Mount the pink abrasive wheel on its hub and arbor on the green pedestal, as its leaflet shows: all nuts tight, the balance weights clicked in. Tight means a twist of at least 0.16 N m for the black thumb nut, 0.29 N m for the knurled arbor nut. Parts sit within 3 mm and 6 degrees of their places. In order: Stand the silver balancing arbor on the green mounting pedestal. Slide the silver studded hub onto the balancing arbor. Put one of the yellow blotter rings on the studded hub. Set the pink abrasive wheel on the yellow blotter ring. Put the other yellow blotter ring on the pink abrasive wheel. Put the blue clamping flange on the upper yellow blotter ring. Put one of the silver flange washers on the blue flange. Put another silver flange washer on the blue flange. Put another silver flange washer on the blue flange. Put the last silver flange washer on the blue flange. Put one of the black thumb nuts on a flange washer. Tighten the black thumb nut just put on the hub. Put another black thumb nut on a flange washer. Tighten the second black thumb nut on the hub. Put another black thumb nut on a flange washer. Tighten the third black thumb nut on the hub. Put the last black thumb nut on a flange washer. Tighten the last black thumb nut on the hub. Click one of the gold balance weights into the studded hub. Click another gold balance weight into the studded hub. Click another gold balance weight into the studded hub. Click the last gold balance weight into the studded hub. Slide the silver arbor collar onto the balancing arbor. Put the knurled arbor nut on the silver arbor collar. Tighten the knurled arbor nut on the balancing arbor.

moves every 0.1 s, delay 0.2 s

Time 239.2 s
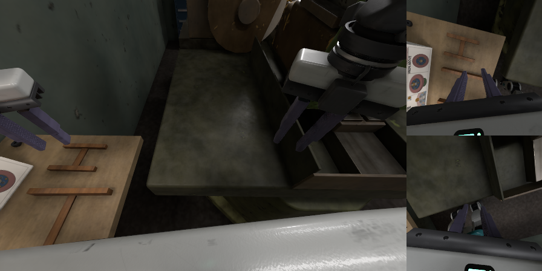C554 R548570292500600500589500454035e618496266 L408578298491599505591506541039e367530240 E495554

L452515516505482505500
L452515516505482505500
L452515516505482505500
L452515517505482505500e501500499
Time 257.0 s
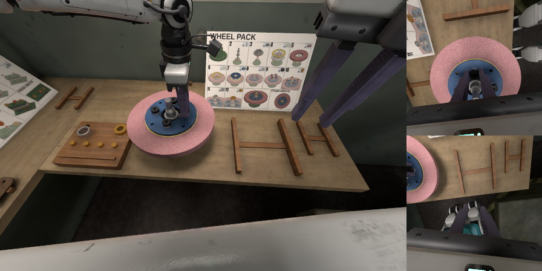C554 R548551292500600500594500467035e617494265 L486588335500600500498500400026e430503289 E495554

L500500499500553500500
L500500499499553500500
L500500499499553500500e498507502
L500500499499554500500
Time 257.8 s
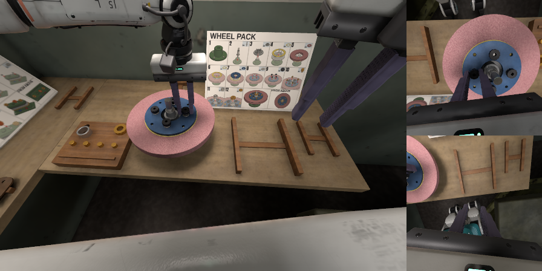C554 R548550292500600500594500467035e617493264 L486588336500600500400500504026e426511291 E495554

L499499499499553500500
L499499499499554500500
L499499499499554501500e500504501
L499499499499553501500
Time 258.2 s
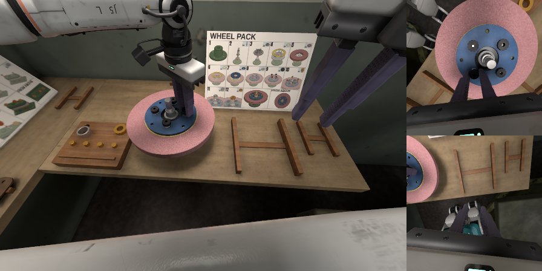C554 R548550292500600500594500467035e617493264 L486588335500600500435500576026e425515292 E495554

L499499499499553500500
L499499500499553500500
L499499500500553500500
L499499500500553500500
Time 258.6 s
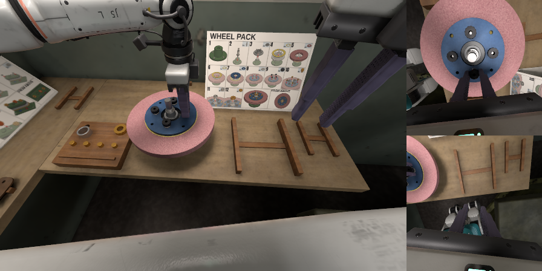C554 R548550292500600500594500467035e617493264 L486589335500600500512500599026e424518293 E495554

L499499500499554501500e501501500
L499499500500554500500
L499499501500553500500
L499499501500553501500
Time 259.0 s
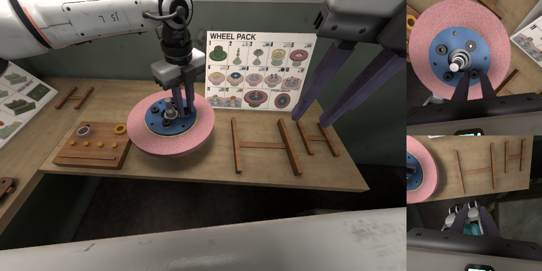C554 R548550292500600500594500467035e617493265 L486589335500600500581500559026e424520294 E495554

L500499501500553500500
L500499501500553500500
L500499501500550500510
L500499501500531500509
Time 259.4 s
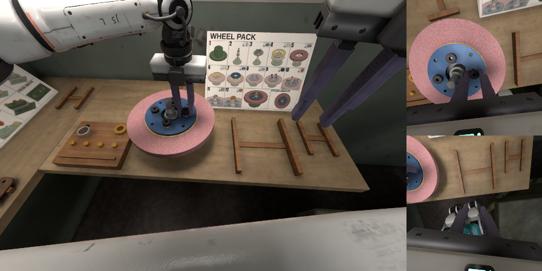C554 R548550292500600500594500467035e617493265 L486589335500600500598500480026e423522294 E495554

hold
L500499501500501500500
hold
hold
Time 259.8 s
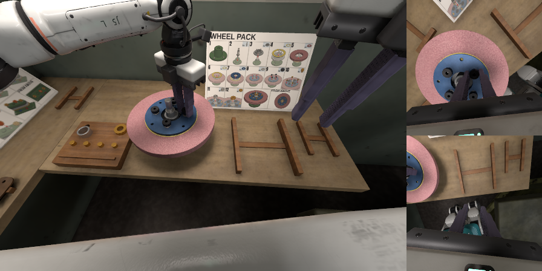C554 R548550292500600500594500467035e617493265 L486589335500600500578500437036e423524294 E495554

L501500499500496500500
L501500499500475500500
L500500500500454500500
L500500500500445500500e501492499
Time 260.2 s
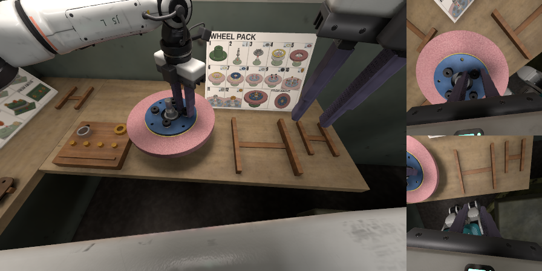C554 R548550292500600500594500467035e617493265 L486588335500600500579500439035e423524294 E495554

L500500500500443500500
L500500500500443500500
L500501500500443500500
L500500500500442500500
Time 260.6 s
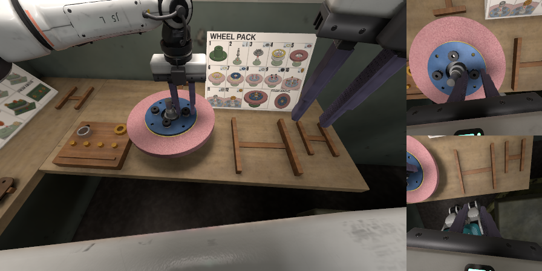C554 R548551292500600500594500467035e617493265 L486588335500600500599500513035e424521294 E495554

L500499500500442500500
L500500500500443500500
L500500500500443500500e502490498
L500500500500443500500
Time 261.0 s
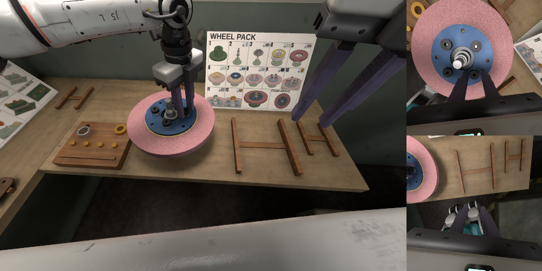C554 R548551292500600500594500467035e617494265 L486589335500600500552500586035e424519294 E495554

L500500500501443500500
L500500500501443500500
L500499500500443500500
L500500500500443500500
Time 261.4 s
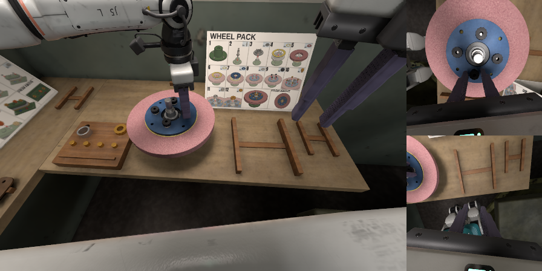C554 R548550292500600500594500467035e617493265 L486589335500600500467500594035e425516293 E495554

L500500500500443500500
L500500500500443500500
L500500500500442500500e504489497
L500500500500442501500
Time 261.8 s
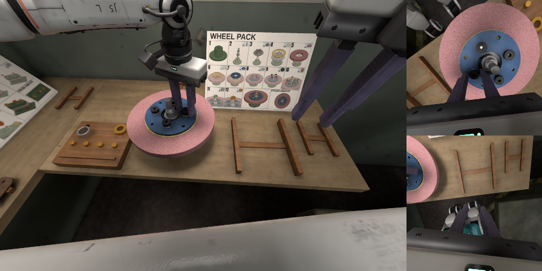C554 R548550292500600500594500467035e617493265 L486588335500600500406500534035e425513292 E495554

L500500500500443501500
L500500500501443500500
L499500500501443500500
L500500500500443500500
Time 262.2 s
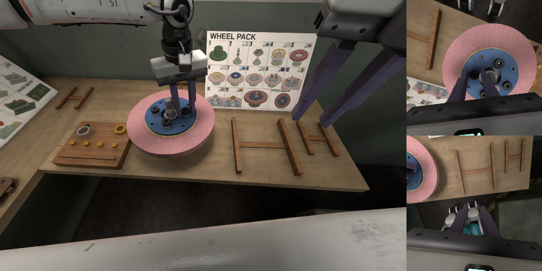C554 R548550292500600500594500467035e617493265 L486588335500600500414499448035e428508291 E495554

L500500500500443500500
L500500500500443500500
L500500499500447500465e508488496
L500500500500467500500
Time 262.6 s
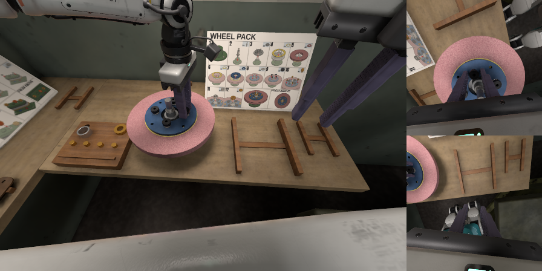C554 R548550292500600500594500467035e617493265 L486588335500600500486500401035e429504289 E495554

hold
L500500500500499500500
hold
hold
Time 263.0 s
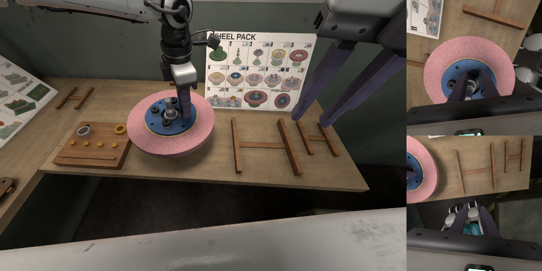C554 R548550292500600500594500467035e617493265 L486589335500600500536500407029e431501288 E495554

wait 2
L500500500500524500500
L500500500500549500500
L500500500500557500500
L500500500500557500500
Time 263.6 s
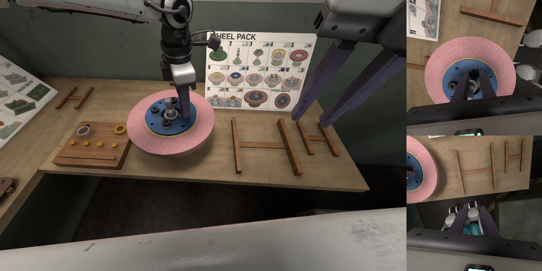C554 R548550292500600500594500467035e617493265 L486589335500600500521500402026e431502289 E495554

L500500499499557500500
L500500499499557500500
L500500499499557500500
L500500499499557500500
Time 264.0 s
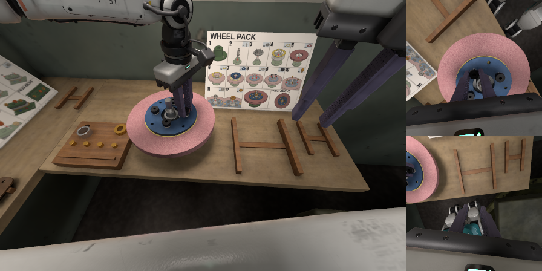C554 R548550292500600500594500467035e617493264 L486589335500600500438500421026e428507290 E495554

L500499499499557500500e498507502
L500499499499557500500
L500499499499557500500
L499499499499557500500
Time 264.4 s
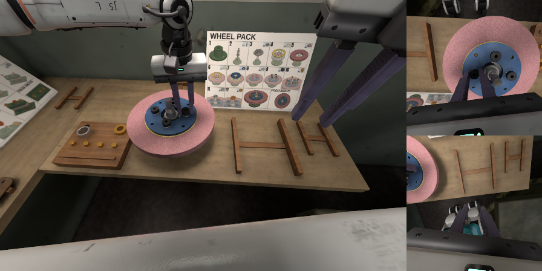C554 R548550292500600500594500467035e617493264 L486589335500600500400500498026e426511292 E495554

L499499499499557500500
L499499499500557500500e499506502
L499499499500557500500
L499499499499557500500
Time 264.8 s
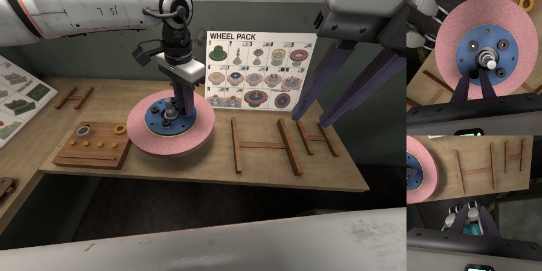C554 R548550292500600500594500467035e617493264 L486589335500600500435500576026e425515293 E495554

L499499500499557500500
L499499500500557500500
L499499500500557501500e500501500
L499499500499557501500
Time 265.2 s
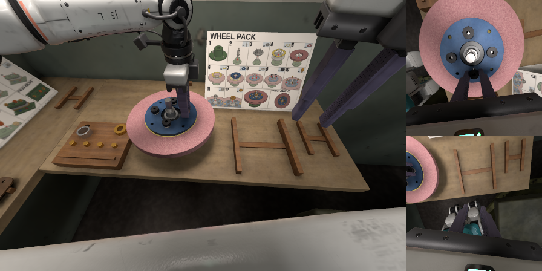C554 R548550292500600500594500467035e617493264 L486589335500600500517500599026e424519293 E495554

L499499500500557500500
L499499500500557500500
L499499500500557501500
L500499501500557500500
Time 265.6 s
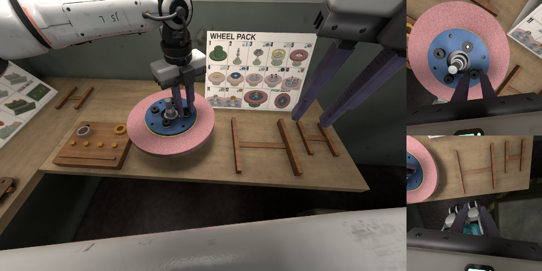C554 R548550292500600500594500467035e617493265 L486589335500600500587500549026e423521294 E495554

L500499501500557500500
L500499501500553501510
L500499501500533500509
L500499500500511500500
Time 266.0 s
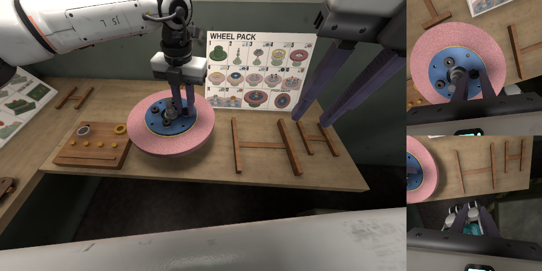C554 R548550292500600500594500467035e617493265 L486589335500600500593500464026e423523294 E495554

hold
L501500500500496500500
L500501500500475500500e500495499
L500501500500453500500
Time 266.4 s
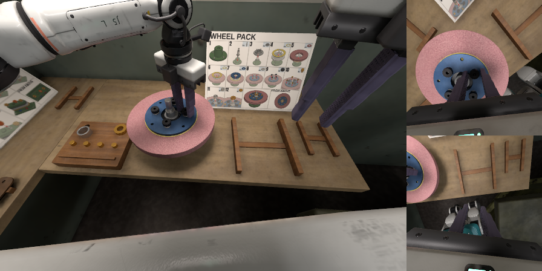C554 R548550292500600500594500467035e617493265 L486589335500600500579500439035e424524294 E495554

L501500500500445500500
L500500500500443500500
L500500499500443500500
L500500499500443500500
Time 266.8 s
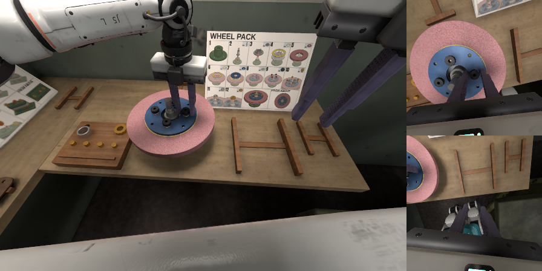C554 R548550292500600500594500467035e617493265 L486589335500600500600500493035e424522294 E495554

L500500500500443500500
L500500500500443500500e502491499
L500500500501442500500
L500500500501442500500
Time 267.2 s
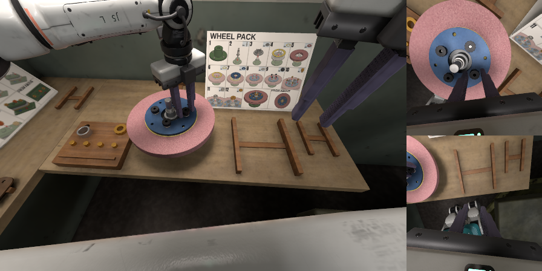C554 R548550292500600500594500467035e617493265 L486589335500600500569500573035e424520294 E495554

L500500500500443500500
L500499500500443500500
L500500500500443500500
L500500500500443500500
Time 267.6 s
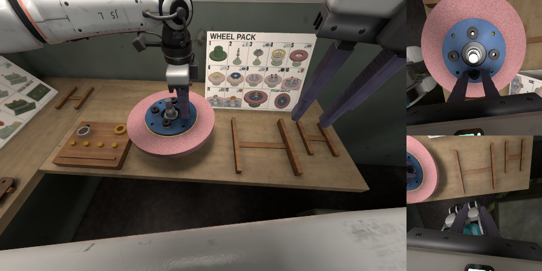C554 R548551292500600500594500467035e617494265 L486589335500600500486500599035e425517293 E495554

L500500500501443500500e503490498
L500500500501443500500
L500500500500443500500
L500500500500443500500
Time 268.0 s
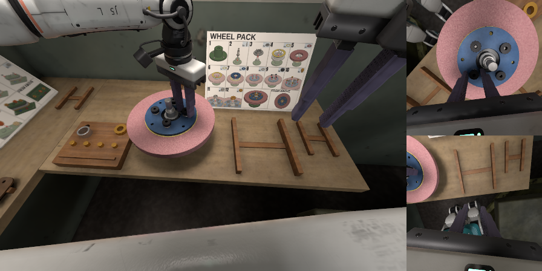C554 R548551292500600500594500467035e617494265 L486589335500600500415500552035e425514292 E495554

L500500500500443500500
L500499500500443500500
L500500500500442501500e506489497
L500500500500442501500
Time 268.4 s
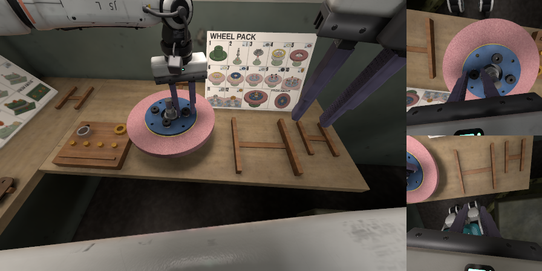C554 R548550292500600500594500467035e617493265 L486589335500600500405500467035e426511291 E495554

L500500500501443500500
L500500500501443500500
L500500500500443500500
L500500500500447500465e508488496
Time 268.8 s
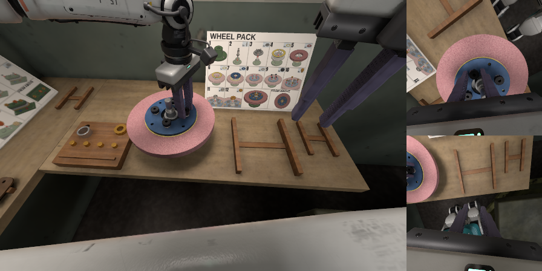C554 R548551292500600500594500467035e617493265 L486589335500600500466500406035e428506290 E495554

L500500500500468500500
L500499500500489500500
L500500500
hold
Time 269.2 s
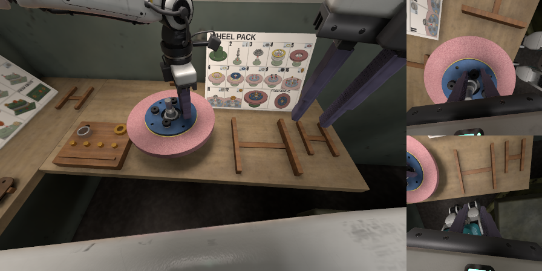C554 R548551292500600500594500467035e617494265 L486589335500600500536500407035e431502289 E495554

hold
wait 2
L500500500500525500500
L500500500500550500500
L500500500500557500500
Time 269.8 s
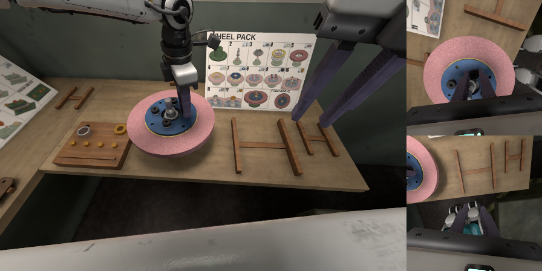C554 R548551292500600500594500467035e617494265 L486589335500600500538500408026e431502289 E495554

L500500500499557500500
L500500500499557500500
L500500499500557500500
L500500499499557500500
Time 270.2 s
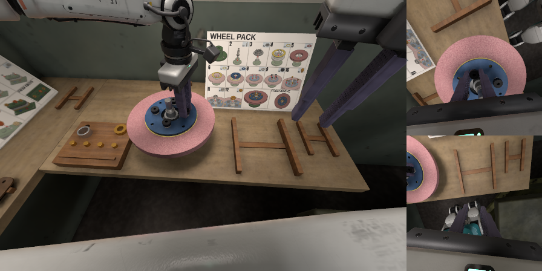C554 R548551292500600500594500467035e617494265 L486589335500600500458500409026e428506290 E495554

L500500499499557500500
L500500499499557500500
L500500499499557500500e499507502
L500500499499557500500
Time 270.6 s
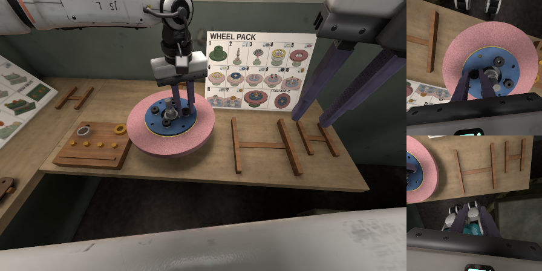C554 R548551292500600500594500467035e617494264 L486589335500600500403500475026e426511292 E495554

L500500499499558500500
L499500499499558500500
L499500499499557500500
L499500499499557500500
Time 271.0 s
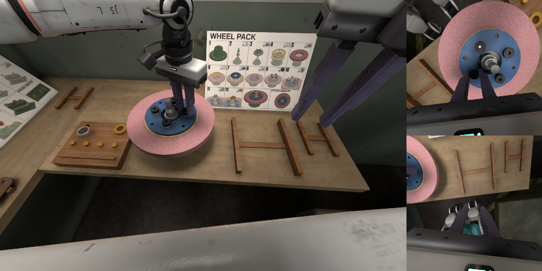C554 R548550292500600500594500467035e617493264 L486589335500600500419500559026e425515292 E495554

L499500500499557500500e500504501
L499500500499557500500
L499500500499557500500
L499500500499557501500
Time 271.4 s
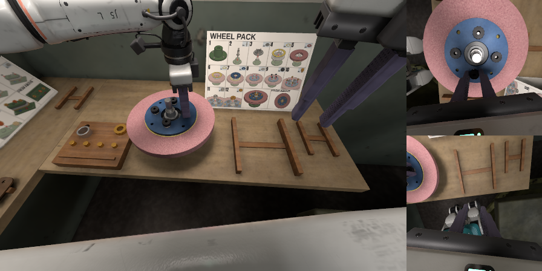C554 R548550292500600500594500467035e617493264 L486589335500600500494500600026e424518293 E495554

L499500500500557501500
L499500500499557500500
L499500500499558501500
L500500500500558501500
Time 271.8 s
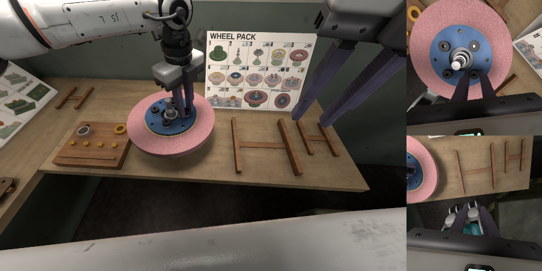C554 R548550292500600500594500467035e617493265 L486589335500600500574500568026e424521294 E495554

L500500500500557500500e500500500
L500500500500557500500
L500500500500553500510
L500500500500533500509
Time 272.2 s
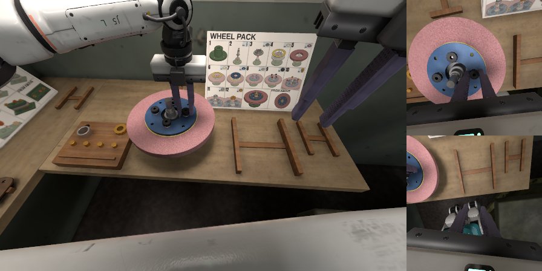C554 R548550292500600500594500467035e617493265 L486589335500600500599500486026e424522294 E495554

hold
L500500500500502500500
L500500500500496500500
L500500500500475500500
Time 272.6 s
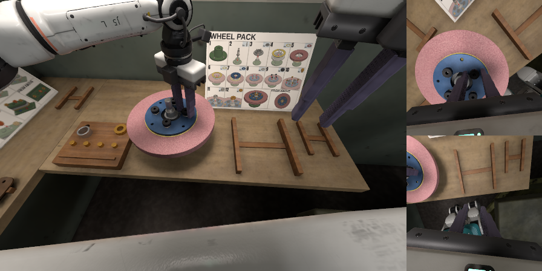C554 R548550292500600500594500467035e617493265 L486589335500600500579500439036e423523294 E495554

L500500500500453500500
L500500500500444500500
L500500500500443500500
L500500500500443500500
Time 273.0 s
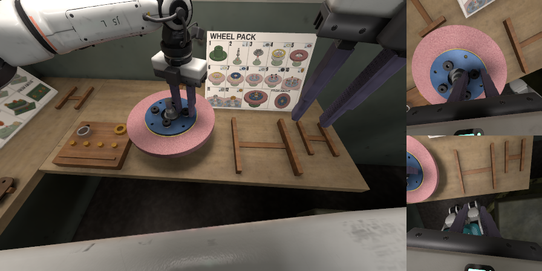C554 R548550292500600500594500467035e617493265 L486589335500600500596500472035e424523294 E495554

L500499500500443500500e502492499
L500500500500443500500
L501500500500443500500
L500500500500443500500
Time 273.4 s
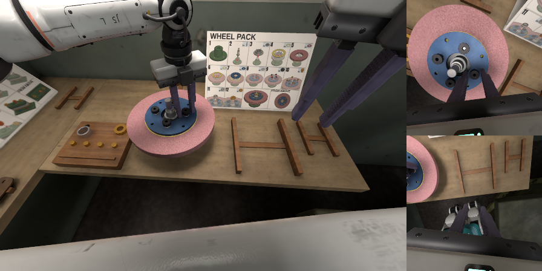C554 R548550292500600500594500467035e617493265 L486589335500600500583500556035e424521294 E495554

L500500500501443500500
L500500500501443500500
L500500500500442500500
L500500500500442500500e502491498
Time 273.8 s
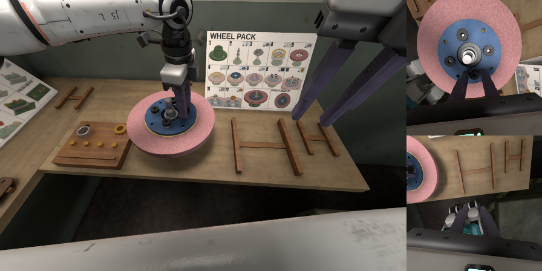C554 R548550292500600500594500467035e617493265 L486589335500600500509500600035e424518293 E495554

L500500500500443500500
L500500500500443500500
L500500500500443500500
L500500500501443500500
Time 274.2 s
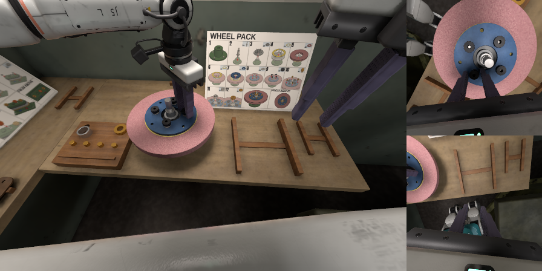C554 R548550292500600500594500467035e617493265 L486589335500600500428500570035e425515293 E495554

L500500500501443500500
L500500500500443500500e504488497
L500500500500443500500
L500499500500443501500
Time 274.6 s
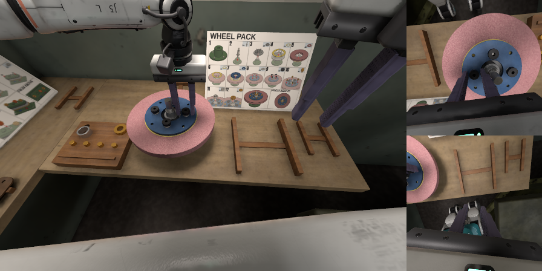C554 R548550292500600500594500467035e617493265 L486589335500600500401500489035e426512292 E495554

L500500499500443501500
L500500500500443500500
L500500500500443500500
L500500500500442500500
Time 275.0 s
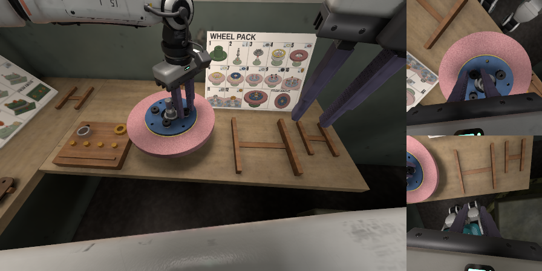C554 R548551292500600500594500467035e617494265 L486589335499600500446499416035e428507291 E495554

L500500500501447500465
L500500500500468500500
L500500500500489500500
hold
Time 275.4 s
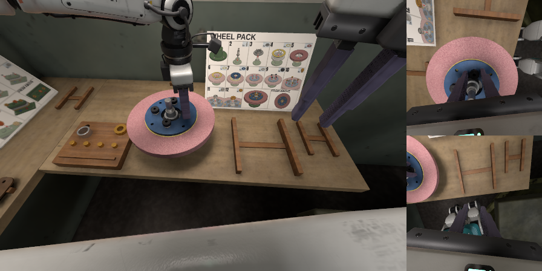C554 R548551292500600500594500467035e617494265 L486589335500600500529500404035e430503289 E495554

hold
hold
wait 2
L500500500500525500504
L500500500500549500500
